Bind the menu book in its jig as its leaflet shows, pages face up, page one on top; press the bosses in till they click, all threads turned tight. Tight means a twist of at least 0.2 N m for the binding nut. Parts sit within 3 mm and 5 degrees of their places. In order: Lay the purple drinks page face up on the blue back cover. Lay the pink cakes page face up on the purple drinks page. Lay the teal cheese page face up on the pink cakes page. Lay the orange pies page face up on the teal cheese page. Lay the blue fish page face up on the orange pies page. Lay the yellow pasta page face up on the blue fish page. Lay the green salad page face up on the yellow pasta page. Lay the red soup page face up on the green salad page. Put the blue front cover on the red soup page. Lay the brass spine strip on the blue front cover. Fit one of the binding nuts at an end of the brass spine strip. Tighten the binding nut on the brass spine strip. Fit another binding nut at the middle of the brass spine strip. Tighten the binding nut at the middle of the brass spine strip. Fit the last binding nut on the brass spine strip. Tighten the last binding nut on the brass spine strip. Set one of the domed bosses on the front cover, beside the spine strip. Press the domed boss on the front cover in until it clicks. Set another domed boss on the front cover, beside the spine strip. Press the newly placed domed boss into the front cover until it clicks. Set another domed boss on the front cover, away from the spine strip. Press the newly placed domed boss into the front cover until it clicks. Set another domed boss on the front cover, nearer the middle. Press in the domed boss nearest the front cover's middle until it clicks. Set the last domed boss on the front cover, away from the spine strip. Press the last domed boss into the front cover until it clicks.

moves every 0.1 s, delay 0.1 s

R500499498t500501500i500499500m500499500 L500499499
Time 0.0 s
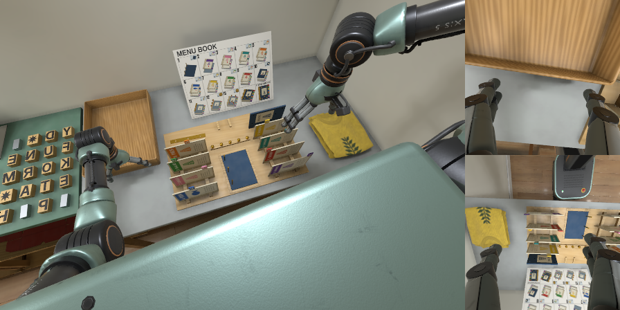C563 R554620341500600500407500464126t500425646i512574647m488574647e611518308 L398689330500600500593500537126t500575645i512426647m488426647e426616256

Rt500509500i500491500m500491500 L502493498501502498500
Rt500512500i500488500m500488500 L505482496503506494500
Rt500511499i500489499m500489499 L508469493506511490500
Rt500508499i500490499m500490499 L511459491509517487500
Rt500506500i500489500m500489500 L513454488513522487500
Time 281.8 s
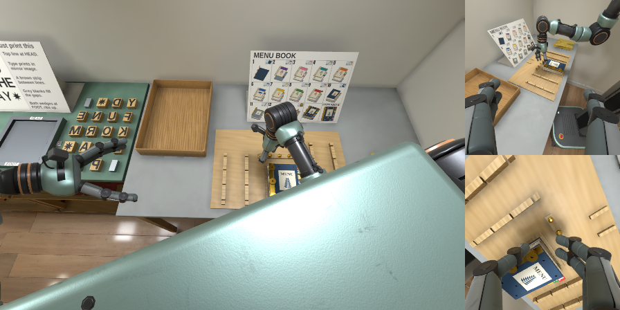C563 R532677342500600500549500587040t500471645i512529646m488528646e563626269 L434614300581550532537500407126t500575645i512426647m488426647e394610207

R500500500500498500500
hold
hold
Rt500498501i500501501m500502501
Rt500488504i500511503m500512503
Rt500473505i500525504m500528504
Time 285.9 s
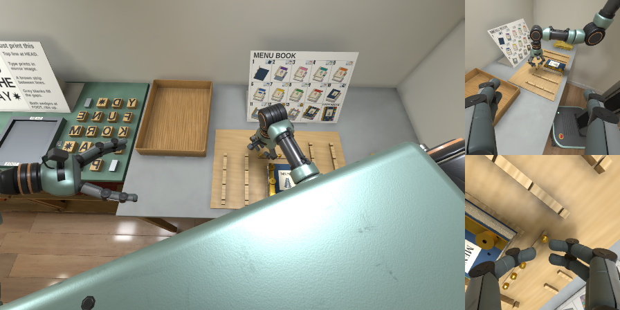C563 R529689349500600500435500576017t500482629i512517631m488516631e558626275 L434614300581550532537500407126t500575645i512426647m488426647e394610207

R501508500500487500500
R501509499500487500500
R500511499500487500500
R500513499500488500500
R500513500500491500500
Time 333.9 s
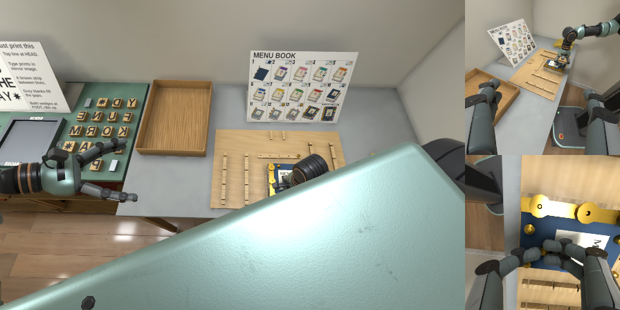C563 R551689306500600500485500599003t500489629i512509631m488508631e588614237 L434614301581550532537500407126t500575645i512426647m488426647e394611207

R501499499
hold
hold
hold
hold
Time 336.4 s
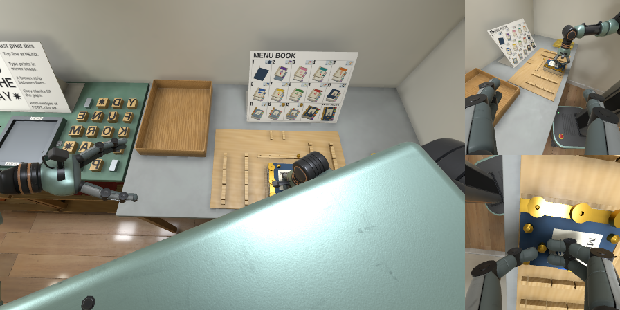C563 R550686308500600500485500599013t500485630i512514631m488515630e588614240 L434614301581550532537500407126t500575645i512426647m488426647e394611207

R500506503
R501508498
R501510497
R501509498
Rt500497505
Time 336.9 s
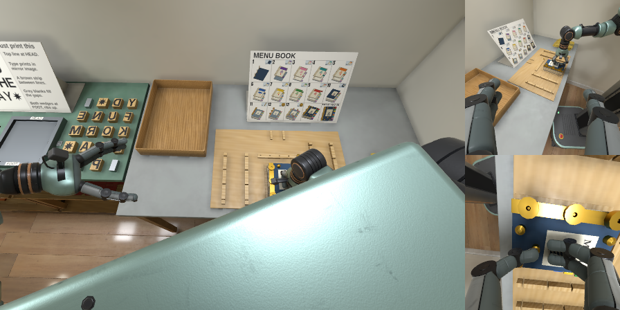C563 R550688309500600500485500599010t500487625i512514631m488514630e587615241 L434614301581550532537500407126t500575645i512426647m488426647e394611208

Rt500496506
Rt500495507
R501505501t500492508i500503500m500502500
R501498501t500491508
R501490503501500500500t500490508m500502500
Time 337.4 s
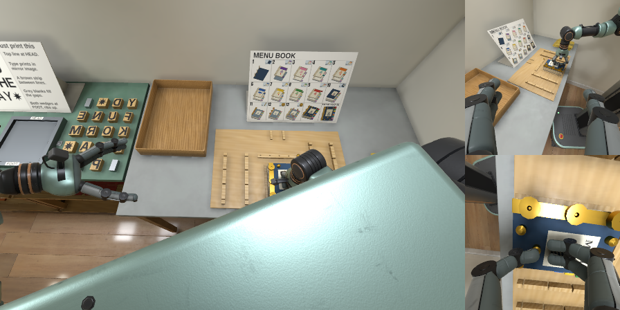C563 R550688310500600500485500599012t500486627i512515631m488515630e588615241 L434614301581550532537500407126t500575645i512426647m488426647e394611208

R505484509501496499500t500491506
R510481518500491500500t500498501
R517487533500483500500t500503497
R524496548500476500500t500504496
R526505554500473500500t500503497
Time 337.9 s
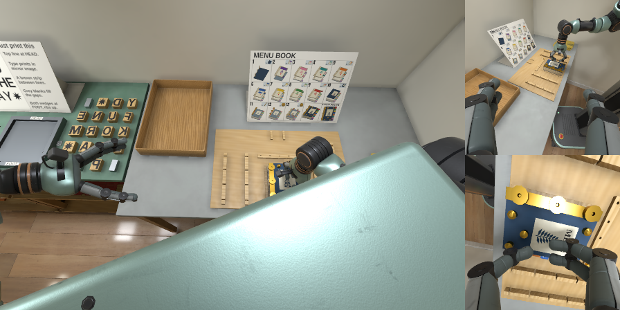C563 R555681320501600501467500594020t500479632i512517631m488517631e598612256 L434614301581550532537500407126t500575645i512426647m488426647e394611208

R526511554500472500500
R524521548500472500500
R520529540501473500500t500501500
R514530527501480500500
R508525514501488499500
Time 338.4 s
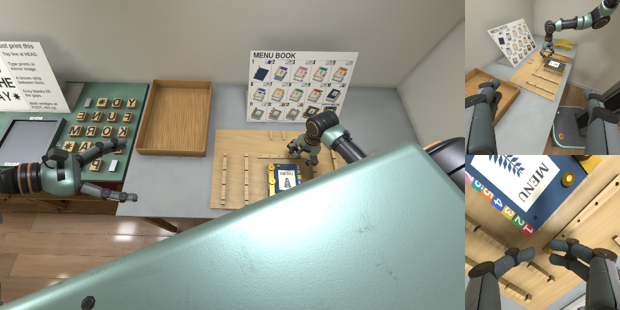C563 R568692346500600500426500567018t500482630i512517631m488517631e593615274 L434614300581550532537500407126t500575645i512426647m488426647e393610207

R503514505501494499500
hold
hold
hold
hold
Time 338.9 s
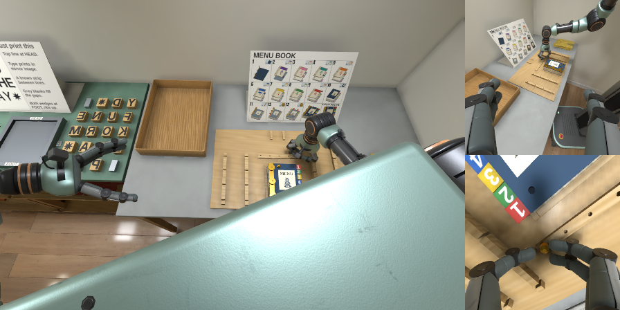C563 R569697348501600501421500561018t500482630i512517631m488517631e591616275 L434614300581550532537500407126t500575645i512426647m488426647e393610207

R499503499499500501500t500504500i500495500m500496500
R499505499t500505500m500495500
Ri500495500m500495500
R500500500t500504500i500495500m500495500
Rt500503500i500495500m500495500
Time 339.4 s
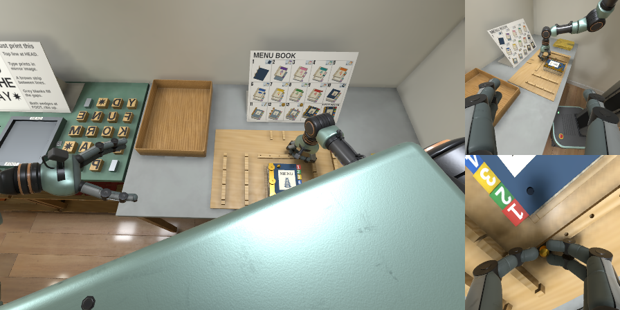C563 R569699348500600499421500561008t500486630i512512631m488512631e590616275 L434614300581550532537500407126t500575645i512426647m488426647e393610207

Rt500499500i500495500m500495500
Rt500500499i500499499m500499499
Rt500503497i500499498m500499498
Rt500505497i500499498m500499498
Rt500504498
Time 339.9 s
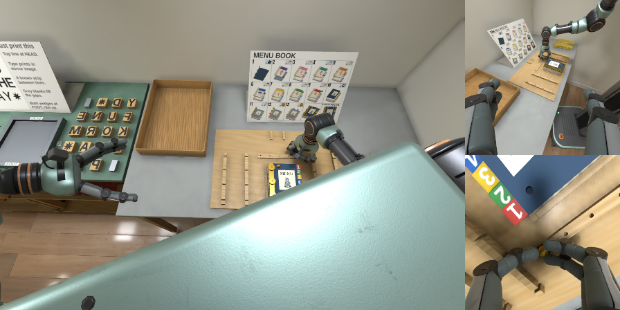C563 R569699348500600500421500562005t500487629i512509630m488510630e590616275 L434614300581550532537500407126t500575645i512426647m488426647e393610207

Ri500497499m500497499
hold
hold
Rt500503499
hold
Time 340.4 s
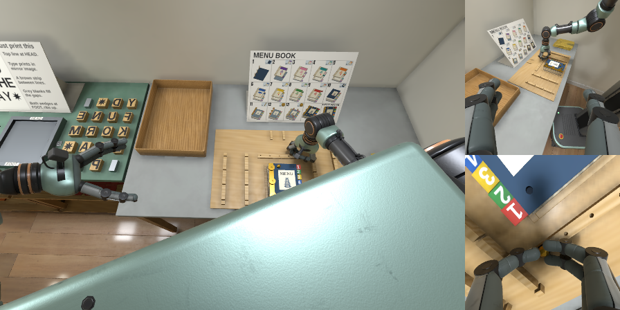C563 R569699348500600500421500562004t500488629i512509630m488510630e590616275 L434614300581550532537500407126t500575645i512426647m488426647e393610207

hold
hold
R501496499
R500490499
R499479496
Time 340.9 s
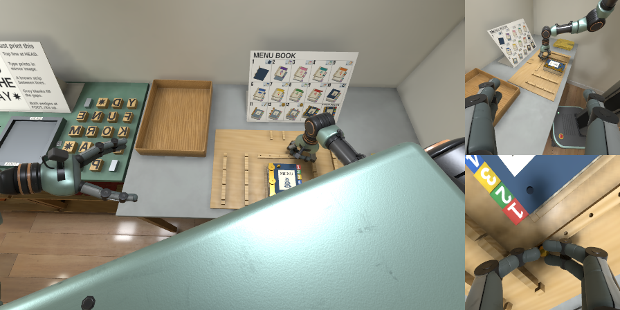C563 R569697348500600500421500561004t500488629i512509630m488510631e591616275 L434614300581550532537500407126t500575645i512426647m488426647e393610207

R496470490501500500500
R486471475m500496498
R477479461
R479495463
R485506475
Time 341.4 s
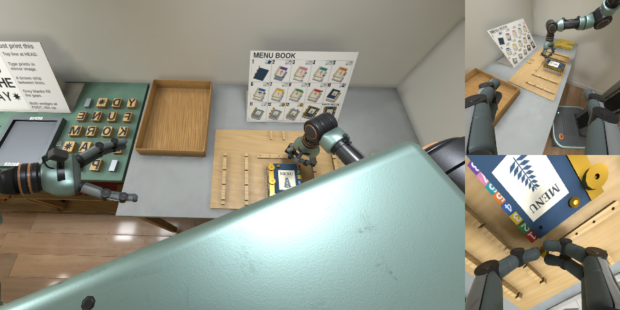C563 R561686336500600501421499561004t500488629i512509630m488509630e596613265 L434614300581550532536500407126t500575645i512426647m488426647e393610207

R492507487
hold
hold
hold
hold
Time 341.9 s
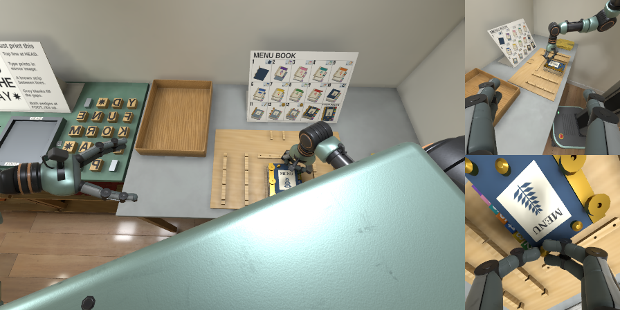C563 R559688332500600500421500561003t500488629i512509630m488509630e594615262 L434614301581550532537500407126t500575645i512426647m488426647e393611207

hold
hold
R500500499
R500501499499499500500
R500501499
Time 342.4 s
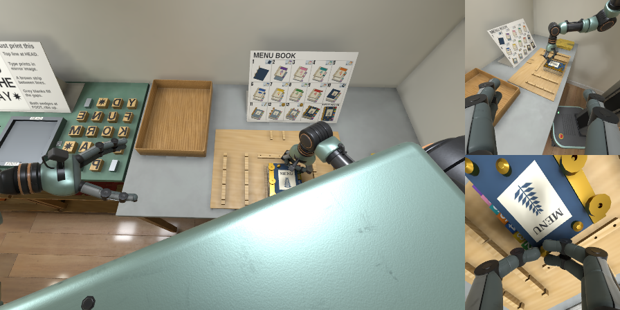C563 R559688332500600500421500561003t500488629i512509630m488509630e594615262 L434614301581550532537500407126t500575645i512426647m488426647e394611207

R500501499500500500500
R500503499
R500504498
hold
R500499499
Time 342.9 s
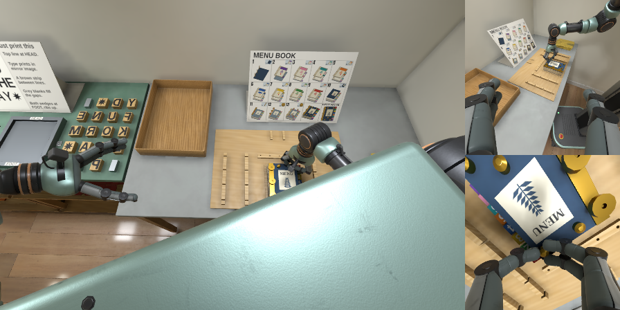C563 R559690332500600500421500561003t500488629i512508630m488509630e593616262 L434614300581550532537500407126t500575645i512426647m488426647e393610207

hold
hold
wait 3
Rm500497499
Rt500501499i500499499m500499499
Rt500498500i500503500m500503500
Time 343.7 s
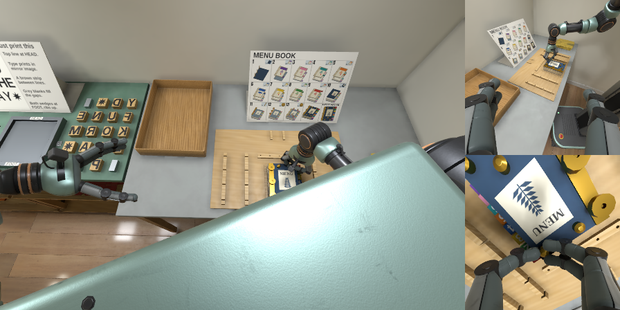C563 R559690332500600500421500561003t500488629i512508630m488509630e593616262 L434614300581550532537500407126t500575645i512426647m488426647e393610207

Rt500496500i500506500m500505500
Rm500505500
Ri500504500m500504500
R501498499m500502500
R501497499
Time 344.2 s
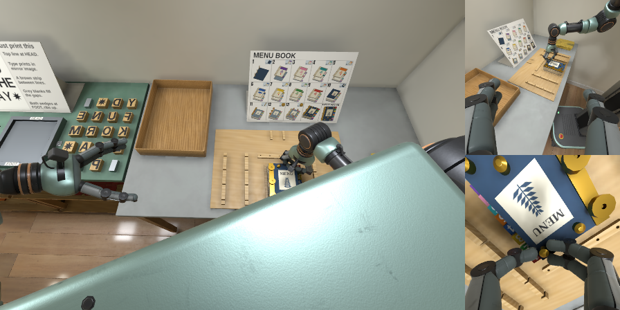C563 R559690332500600500421500561013t500484629i512514630m488515630e593616262 L434614300581550532537500407126t500575645i512426647m488426647e393610207

R500496499
R500492500
R499490501
R494493504
R491498507
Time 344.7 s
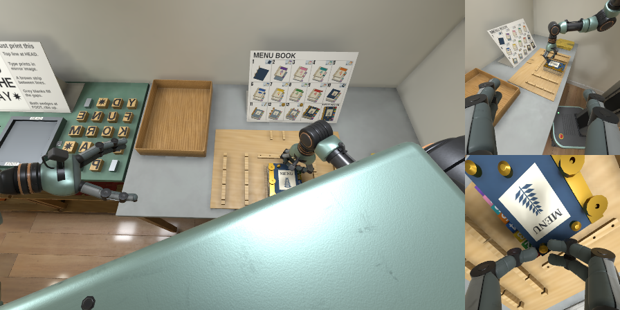C563 R558686333500600500421500561014t500484629i512515630m488515630e593615263 L434614301581550532537500407126t500575645i512426647m488426647e393610207

R494503505
R498506500
R501507498
R502509498t500500502
R501508498
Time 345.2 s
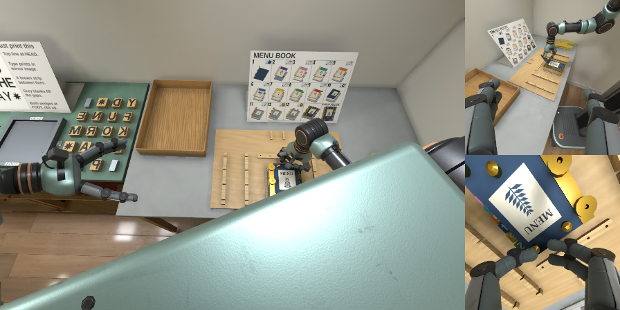C563 R557688335500600500421500561012t500486626i512515630m488515630e590617264 L434614301581550532537500407126t500575645i512426647m488426647e394611207

Rt500498505
Rt500497506
hold
R499504499t500489507i500506500m500506500
R499497500t500479507i500514500m500514500
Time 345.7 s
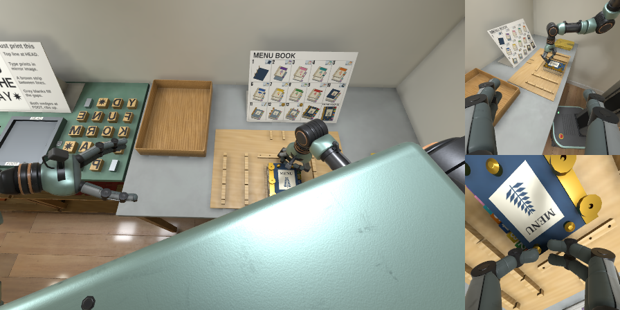C563 R557688335501600500421500561012t500486626i512515630m488515630e590617264 L434614301581550532537500407126t500575645i512426647m488426647e394611208

R500488501t500467511i500522508m500522508
R506478503500500502500t500460514i500522515m500522515
R514471505501500505500t500483510
R525475509500500509500t500501505i500507506
R534482514500500512500t500510502
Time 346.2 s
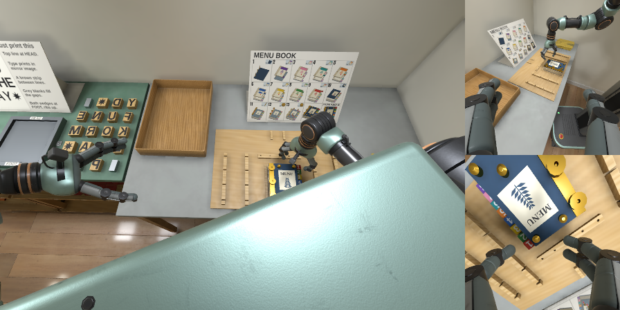C563 R560679336496600501421496561077t500448643i512542644m488542644e606606269 L434614300581550532536500407126t500575645i512426647m488426647e394610207

R539485517500500514500
R539485518500500515500
R537484518500500514500t500500499
R531486515501500512500t500499500
R524489511501501509500
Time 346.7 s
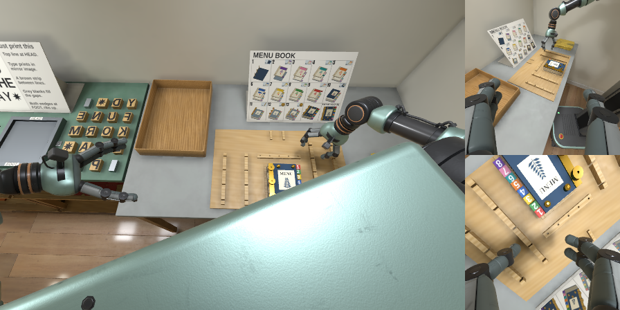C563 R579671346472596500424477561069t500456644i512543645m488543645e624572284 L434614301581550532537500407126t500575645i512426647m488426647e393610207

R512494505
R503498501500500502500
hold
R500499498
hold
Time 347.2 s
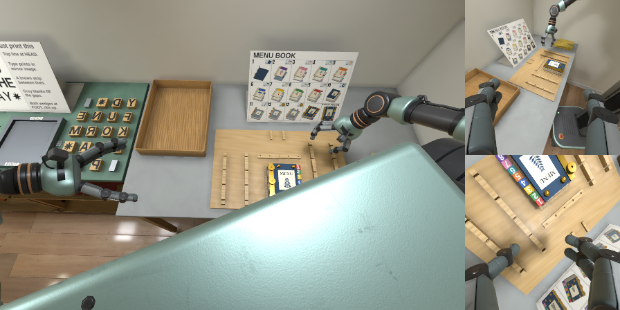C563 R584669348465594501426472561070t500455644i512543645m488543645e625569285 L434614300581550532537500407126t500575645i512426647m488426647e393610207

hold
hold
hold
R499498498
hold
hold
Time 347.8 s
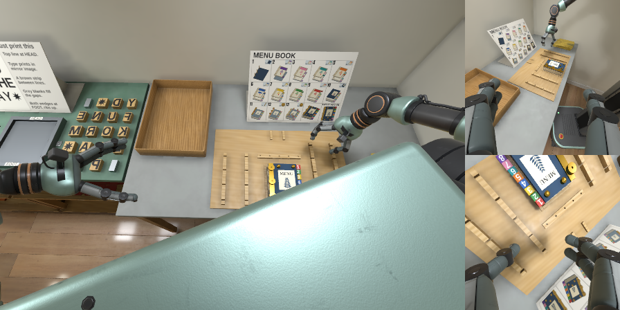C563 R583669348466594501426472561070t500455644i512543645m488543645e625568286 L434614300581550532537500407126t500575645i512426647m488426647e393610207

hold
hold
hold
hold
hold
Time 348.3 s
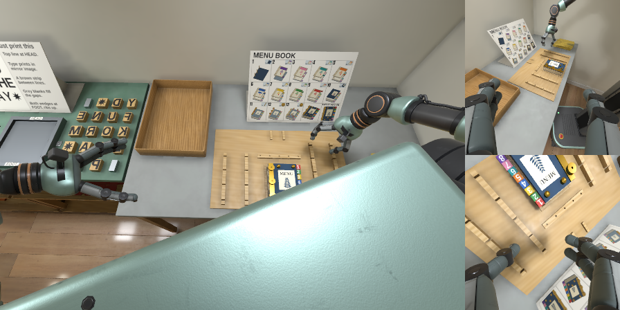C563 R583669348466594501426472561070t500455644i512543645m488543645e625568286 L434614300581550532537500407126t500575645i512426647m488426647e393610207

hold
hold
hold
hold
hold
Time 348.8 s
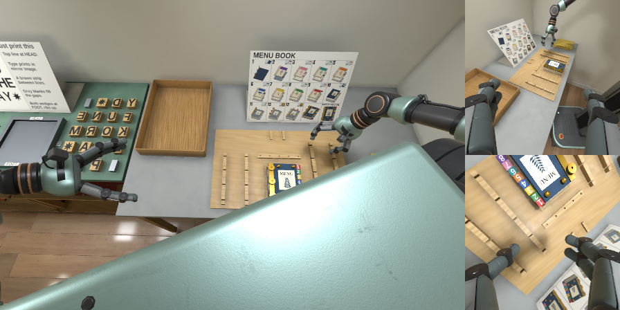C563 R583669348466594501426472561070t500455644i512543645m488543645e625568286 L434614300581550532537500407126t500575645i512426647m488426647e393610207

done
